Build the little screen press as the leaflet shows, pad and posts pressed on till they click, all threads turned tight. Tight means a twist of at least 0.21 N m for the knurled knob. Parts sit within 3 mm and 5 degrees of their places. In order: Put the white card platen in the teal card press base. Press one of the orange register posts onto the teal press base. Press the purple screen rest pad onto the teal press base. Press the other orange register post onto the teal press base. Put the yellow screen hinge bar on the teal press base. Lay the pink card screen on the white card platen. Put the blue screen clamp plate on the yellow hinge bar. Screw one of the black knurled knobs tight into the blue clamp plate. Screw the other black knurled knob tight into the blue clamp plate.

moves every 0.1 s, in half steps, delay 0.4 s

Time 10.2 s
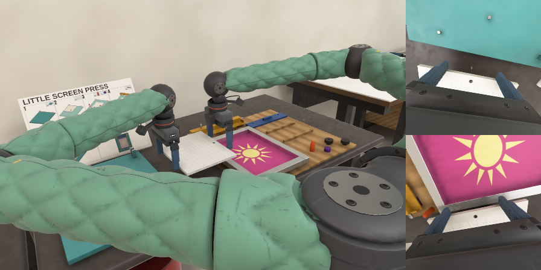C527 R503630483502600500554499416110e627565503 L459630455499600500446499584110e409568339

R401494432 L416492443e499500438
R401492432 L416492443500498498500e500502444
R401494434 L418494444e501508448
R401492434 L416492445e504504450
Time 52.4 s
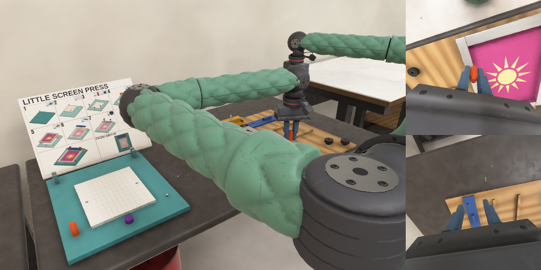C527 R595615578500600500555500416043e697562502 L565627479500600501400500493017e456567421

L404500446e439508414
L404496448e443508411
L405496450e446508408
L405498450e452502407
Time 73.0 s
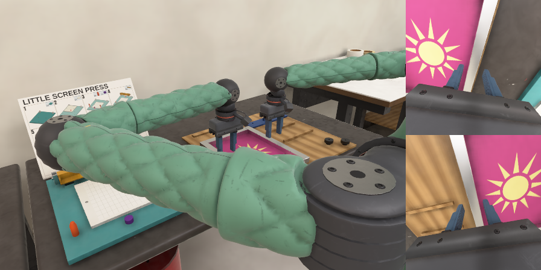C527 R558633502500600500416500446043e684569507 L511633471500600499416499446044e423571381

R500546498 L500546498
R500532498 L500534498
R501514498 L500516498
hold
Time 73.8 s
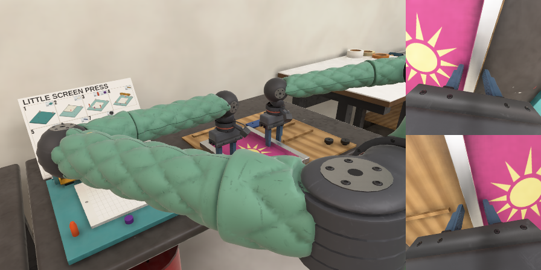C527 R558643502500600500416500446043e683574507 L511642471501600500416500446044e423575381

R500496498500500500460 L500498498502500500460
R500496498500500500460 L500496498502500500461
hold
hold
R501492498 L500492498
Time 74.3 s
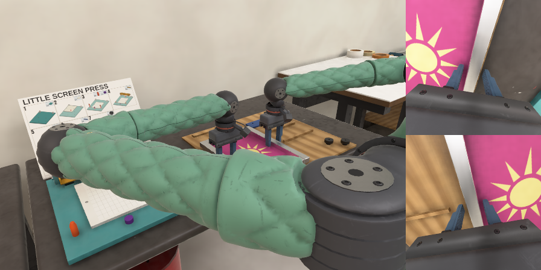C527 R558642502500600500416500446040e683574507 L511642471501600500416500446038e423575381

R500470498e494488501 L500470498e503504505
R497444497e490476502 L497444495500500500500e500478502
R481424488e473470507 L480424486e493460487
R460420479e453472510 L459420477e483462467
R432444466e421482514 L431444464e473480441
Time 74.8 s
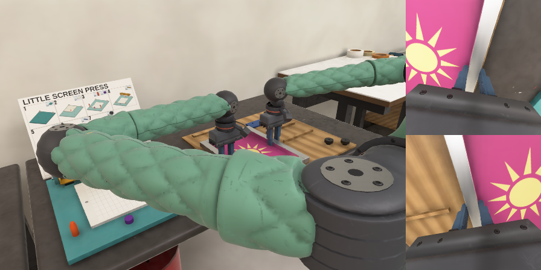C527 R558642502500600500416500446025e683574507 L511642471501600500416501446024e423575381

R411474456e401494515 L412474454e465494420
R403492452e392502513 L403492450
R403496452e393506508 L405496450
R403498450500498502500e387506503 L404496448
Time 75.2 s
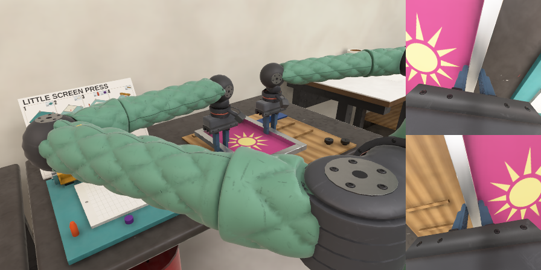C527 R552627499500600500416500446025e679567508 L505627468500600500416500446024e421568376

R405496452 L407494449
R405496452 L405494450500498500500
R405498452 L405496450e488504420
R406498454 L405496452e492502426
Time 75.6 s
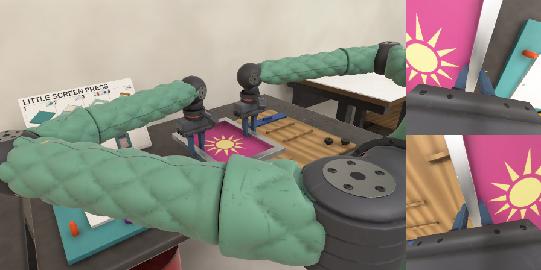C527 R530626489501600500416501446025e657565511 L483626459501600501416501446024e413567356

R406498455 L406494454e495500429
R406500454 L407496451
R403498452 L405494450
R405498452e392506465 L405494450
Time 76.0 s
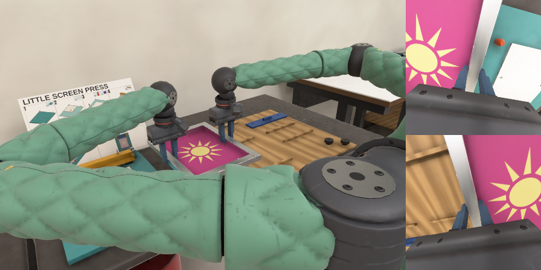C527 R509625479501600500416501446025e634565510 L462626448501600501416501446024e409568336

R406498454e391502459 L405494452
R404496454e396506456 L403494452500498500500
R403498452500498502500e395512450 L405494450e505504453
R403496452e396510446 L405492450e508498457
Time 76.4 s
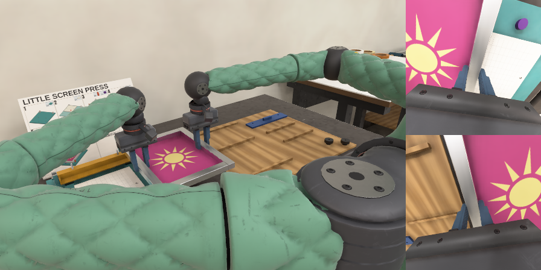C527 R488626470501600499416500445025e611566506 L441626438501600501416501446024e408568318

R406496454e399510441 L405494452e507498461
R405498452e399512435 L405496452
R408500455e402516432 L410496453
R434512467e429518446 L434508465500498500500
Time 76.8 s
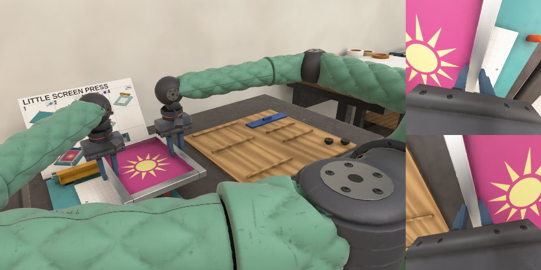C527 R466626460501600499416500445025e590566497 L419626428501600501416501445024e408568303

R462522481 L462518479
R486518493 L485514491
R498502499
hold
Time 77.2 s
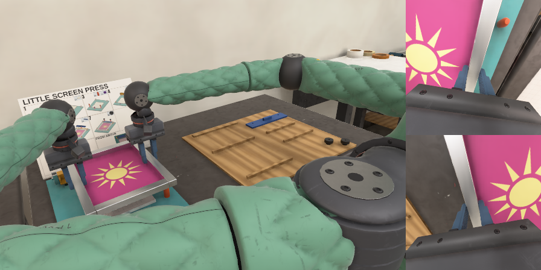C527 R446626450501600499417500445025e570566485 L399626419501600501416501445024e410568293

hold
hold
hold
hold
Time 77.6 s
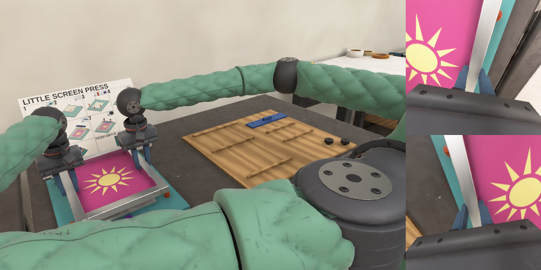C527 R442630449501600499417500445025e565568482 L395630417500600501417501445024e410569291

L502494500
hold
hold
R504496501502500500500 L504498499
R507498502503500497500 L504504501501500496500
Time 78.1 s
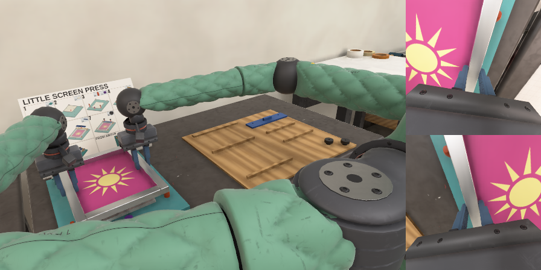C527 R442630449501600499417500445025e565568481 L395630417500600501417501445024e410569291

R506506500505500497500 L504514501503500495500
R504514501 L504520501
R504516499 L502520500501500498500
R504514499502500500500 L502516500
R504510499 L501508498
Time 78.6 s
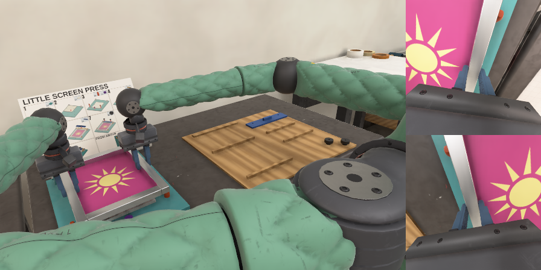C527 R442630449502600500416502445025e564568481 L396631418502600502416502445024e410569291

R504506499 L503502497
R502500500 L503498497
R502498501 L501498498500498498500
R502502500500498500500 L501500498
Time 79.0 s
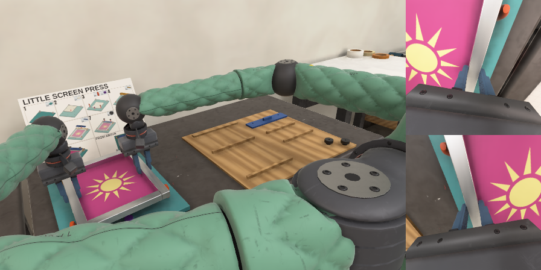C527 R442634449503600502416503445025e564570481 L396636418503600503416504445024e410570290

R502508500 L501502498498498500500
R502510501499500502500 L502502500499500502500
R504512501499500504500 L502502501499500502500
R502510501 L502502501499500502500
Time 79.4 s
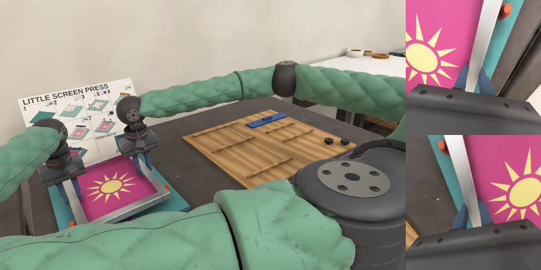C527 R442635449503600501417503445025e563571480 L396637417503600503417504445024e410571290

R501508504500500502500 L500502502499500502500
R502504501
hold
hold
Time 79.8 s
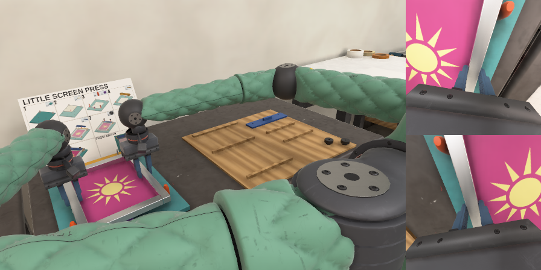C527 R442639449501600500417501445025e564573481 L396639418501600501417502445024e410571291

R502496501500500500519 L502494500500500500511
hold
hold
hold
R501494498 L502494500
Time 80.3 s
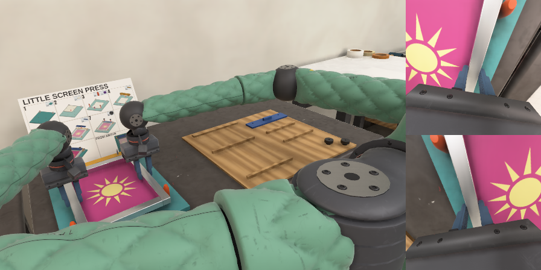C527 R442640449500600500417500445025e565574481 L395640418500600501417501445024e410571292

R501474498e489490490 L502474500
R506448500 L507448502500496500500
R527432516 L525434518500488500500
R550432533 L547436540500480500500
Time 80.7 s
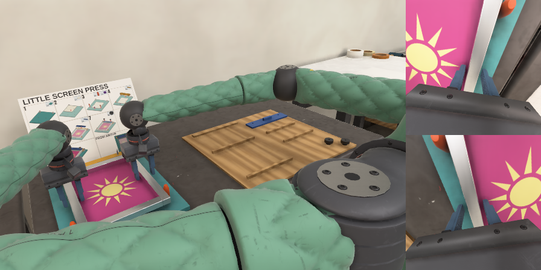C527 R442640450500600500417500445044e565574481 L395640418500600501417501445035e410571292

R572454550e555484540 L567456560498478500500e487488565
R585478559e567492547 L578482571498478500500
R590490562e574500547 L583494574500478500500
R592492563e582504547 L584498574500478498500
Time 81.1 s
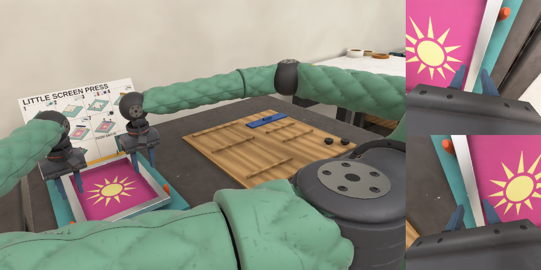C527 R444631451500600500417500445044e567569483 L397631419500600501419501441035e410570293

R592492562e579508542 L582496572500478498500
R589492560e580508538 L582496572502480500500
R590492562e581506533 L584498572502480500500e499516593
R590490562500502500500e582504531 L584496572500478500500e504516598
